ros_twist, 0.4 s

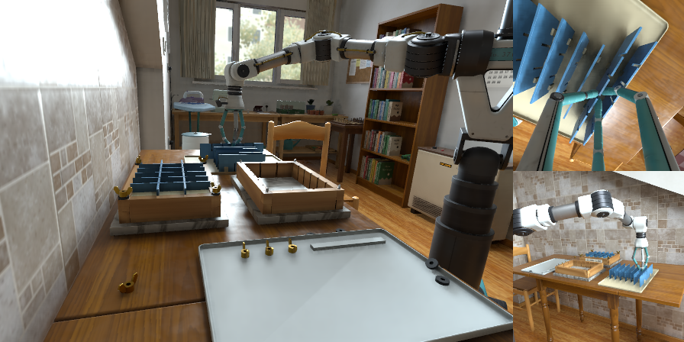R 124 -859 69, 0 0 -100, -71 -71 0, 9, tips 0 -7 200, 12 6 199, -11 6 199. Base. Camera 1143 -177 288, -85 -47 -26, -49 87 5

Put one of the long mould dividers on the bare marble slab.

twist: {linear: {x: 0.060, y: 0.086, z: 0.180}, angular: {x: 0.00, y: 0.00, z: 0.31}}
gripper: {position: 0.000}
thumb: {thumb_x: 0.000, thumb_y: 0.000, thumb_z: 0.000}
index: {index_x: 0.000, index_y: 0.000, index_z: 0.000}
middle: {middle_x: 0.000, middle_y: 0.000, middle_z: 0.000}
cmd_vel: {linear: {x: 0.000, y: 0.000}, angular: {z: 0.000}}
